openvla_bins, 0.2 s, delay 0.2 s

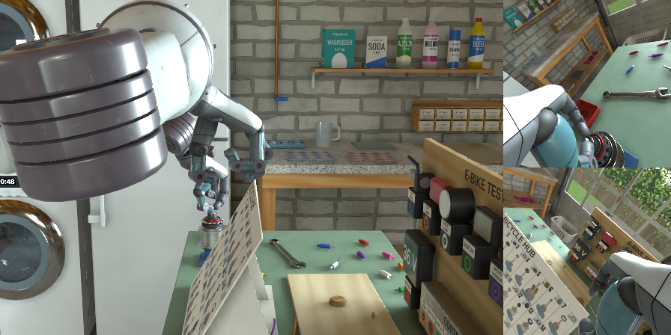R -34 27 990, -1 98 21, 93 -7 37, 25, tips 24 26 133, 25 90 135, 9 54 93. L -105 113 1588, -2 98 21, -51 17 -84, 3, tips 25 -41 134, 27 -72 136, 9 -56 78. Base. Camera 584, 1 -98 -21

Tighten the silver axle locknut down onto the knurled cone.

128 128 128 128 128 128 54 128 128 128 128 128 128 128 128 128 128 128 128 128 147 132 0 128 128 128 128 128 128 128 128 128 128 128 128
